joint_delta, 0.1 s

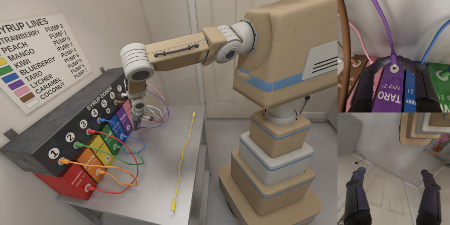R joints -14 138 25 135 -55 32 73, 272 -344 285, 0 0 -100, 0 100 0, 126, tips 0 -74 146, 0 74 147. L joints 28 100 -74 94 -20 -10 58, 272 693 62, 38 28 -88, -83 51 -20, 9, tips 0 13 146, 0 -12 146. Torso joints 537. Base. Camera -477 569 609, 82 -8 -57, -25 -94 -22

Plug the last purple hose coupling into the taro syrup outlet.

L498480503457510528470491t500485494i500522489 B500500500
